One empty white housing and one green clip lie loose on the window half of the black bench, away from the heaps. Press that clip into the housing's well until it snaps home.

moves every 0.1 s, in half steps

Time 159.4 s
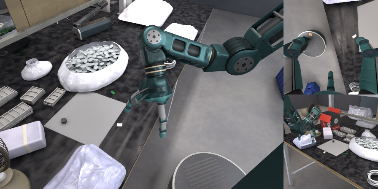C543 R517612350500600500466500594148t500416653i573542653m427542653e577563366

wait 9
R499500502
R496496507500506500500t500506500i495497500m505497500
R491490516500512500500t500512500i490494500m510494500
R484484528500522500500t500511500i490494500m510494500
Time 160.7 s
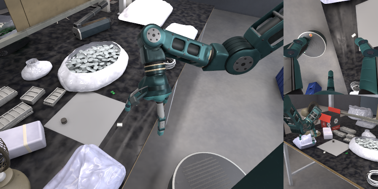C543 R517611351500600500469500595139t500422653i567539653m433539653e577563367

R479478537500528500500t500509500i491495500m509495500
R474474543500534500500t500506500i491495500m509495500
R472472546500536500500t500505500i491495500m509495500
R471472548500538500500t500505500i491495500m509495500
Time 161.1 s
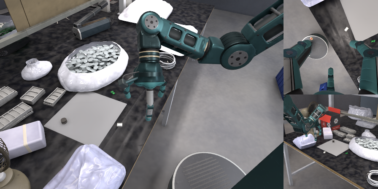C543 R511606360500600500493500600114t500432653i556532653m444532653e574561371

R471472548500538500500t500507500i491495500m509495500
R471472548502538501500t500508500i491495500m509495500
R473472547502538501500t500508500i490494500m510494500
R471472548500538500500t500508500i490494499m510494499
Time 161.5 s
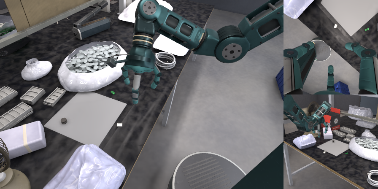C543 R505600370500600500521500598092t500441653i545526653m455526653e572558376

R471472548500538500500t500508500i490494494m510494494
R471472548500538500500t500508500i489494489m511494489
R471472548502538501500t500509499i490494485m510494485
R472472549502538501500t500512493i490494489m510494489
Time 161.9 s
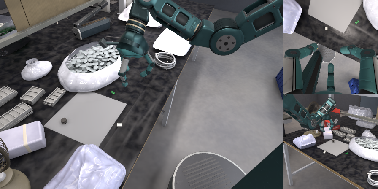C543 R499594380501600500548500588063t500452653i531518642m469518642e568554381

R473472547500538500500t500512489i491495494m509495494
R472472546500538500500t500511487i492496499m508496499
R471472548502538501500t500512490i496498500m504498500
R471472548502536501500t500509494i497498500m503498500
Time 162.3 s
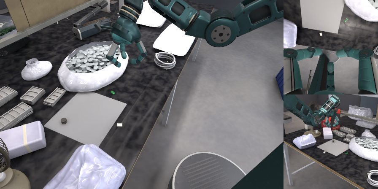C543 R492588391501600500571500571038t500468639i522512637m478512637e565550385

R472472549500536500500t500507498
R472472546499538502500t500505500
R472472546501538503500t500495502i497498498m503498498
R472472549502538501500t500502500i500500499m500500499
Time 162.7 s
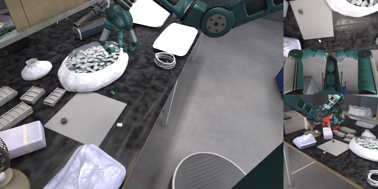C543 R486582401500600499588500548031t500474637i520511636m480511636e561544389

R471470548502538501500t500503499i501500500m499500500
R471470548500538500500
R472472546500538500500
R473474547502536501500
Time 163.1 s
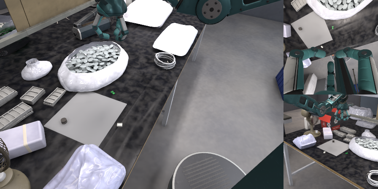C543 R480576411500600499598500521030t500476637i520512636m480512636e557536393

R474474543502534501500
R477476537502530501500
R481480530502524501500
R487486523500518500500
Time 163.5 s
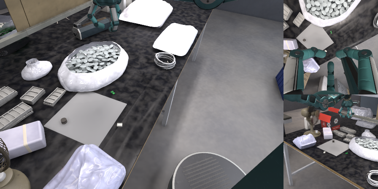C543 R475571419500600500600500499030t500477636i520512636m480512636e553527395

R491490516500514500500
R495496509
hold
hold
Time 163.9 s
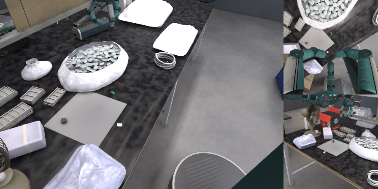C543 R474569421500600500600500493030t500477636i520512636m480512636e552523396

hold
hold
R500508500e500510500
R500516500e500516500
R502524501e500526500
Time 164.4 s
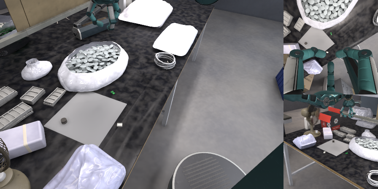C543 R474571421500600500600500493030t500477636i520512636m480512636e552525396

R500530500e500534500
R500540500e500542500
R500544500e500546500
R500552500e503550499
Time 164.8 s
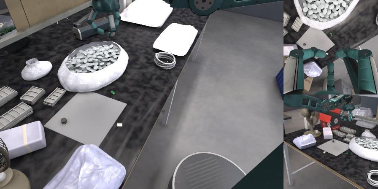C543 R474579421500600500600500493030t500477636i520512636m480512636e552534396

R500560500e503552499
R500556500e503550499
R500550500e501548498
R500544500e500546500
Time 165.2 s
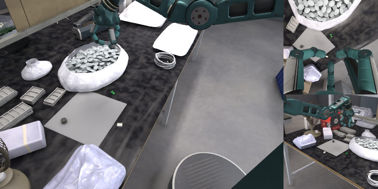C543 R474592421500600500600500493030t500477636i520512636m480512636e552544396

R500542500e500546500
R500542500e500546500
R500544500e500546500
R500546500e500546500
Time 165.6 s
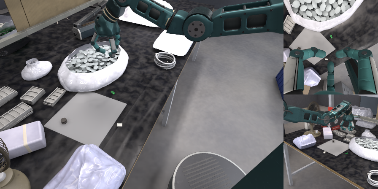C543 R474601421500600500600500493030t500477636i520512636m480512636e552554396

R500546500e500546500
R502546501e500548500
R502546501e500548500
R500546500e500546500
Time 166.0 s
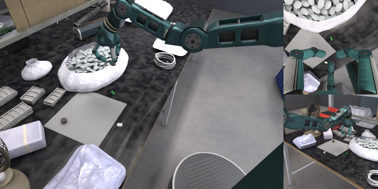C543 R474611421500600500600500493030t500477636i520512636m480512636e552564396

R500546500e500546500
R500544500e500546500
R500548500e500546500
R500546500e500546500
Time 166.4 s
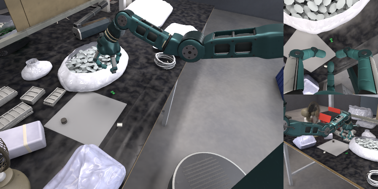C543 R474621421500600500600500493030t500477636i520512636m480512636e552574396

R500546500e500546500
R500544500e500546500
R500544500e500546500
R500546500e500548500
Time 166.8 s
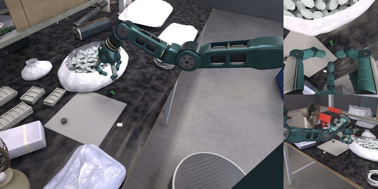C543 R474631421500600500600500493030t500477636i520512636m480512636e552584396

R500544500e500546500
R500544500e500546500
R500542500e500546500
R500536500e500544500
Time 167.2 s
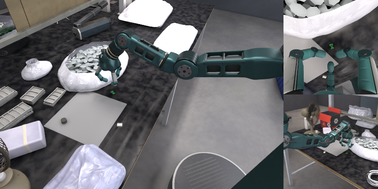C543 R474641421500600500600500493030t500477636i520512636m480512636e552594396

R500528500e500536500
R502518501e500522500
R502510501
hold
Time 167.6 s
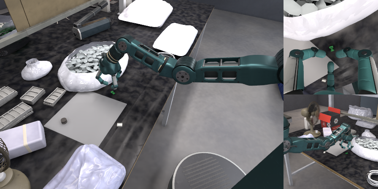C543 R474645421500600500600500493030t500477636i520512636m480512636e552599396

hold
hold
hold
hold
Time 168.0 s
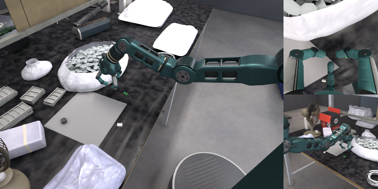C543 R474645421500600500600500493030t500477636i520512636m480512636e552599396

hold
hold
R513498498
R529496498
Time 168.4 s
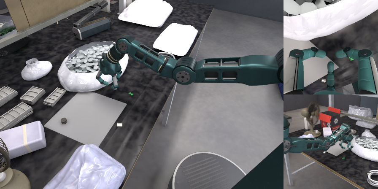C543 R475645421500600500600500493030t500477636i520512636m480512636e552600396

R548494500500502500500
R563492499
R568494497500502500500
R569496495
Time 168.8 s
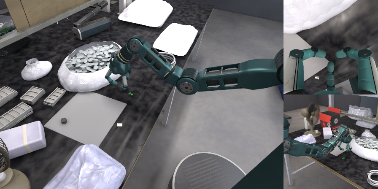C543 R487643421499600500600501492030t500477636i520512636m480512636e560614395

R559500497
R545504498499502497500
R526508499
R513512501
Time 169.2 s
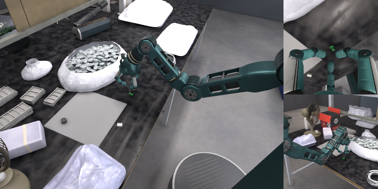C543 R497644420500600500600500491030t500477636i520512636m480512636e565621395

R504508500
hold
hold
hold
hold
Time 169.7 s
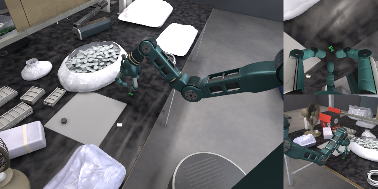C543 R497645420500600500600500491030t500477636i520512636m480512636e566622395

R502516497
R503530495
R503540495
R501540498
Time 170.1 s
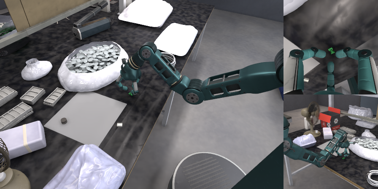C543 R498651420500600500600500491030t500477636i520512636m480512636e567624394

R501538498
R500528500
R500520500
R500514500
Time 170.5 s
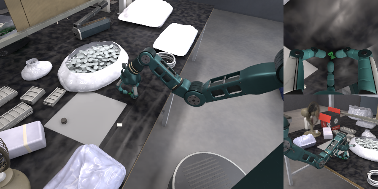C543 R498657420500600500600500491030t500477636i520512636m480512636e569627393

hold
hold
hold
Rt500505500i496498500m504498500
hold
